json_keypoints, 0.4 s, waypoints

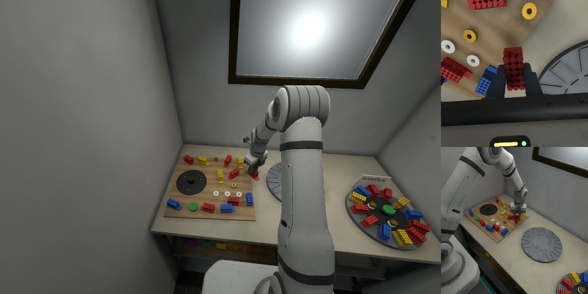R 593 49 119, -4 1 -100, 67 -74 -3, 25. Base. Camera 6 159 807, 73 7 -67, 10 -99 0
{"arm": {"points": [597.0, 47.0, 238.4, 577.7, 65.2, 119.3, 607.6, 32.2, 117.7]}, "base": [0.0, 0.0, 0.000]}

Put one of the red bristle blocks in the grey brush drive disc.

{"arm": {"points": [620.5, -28.6, 243.2, 590.3, -26.1, 125.6, 625.5, -36.0, 122.1]}, "base": [-0.8, -0.1, 0.001]}
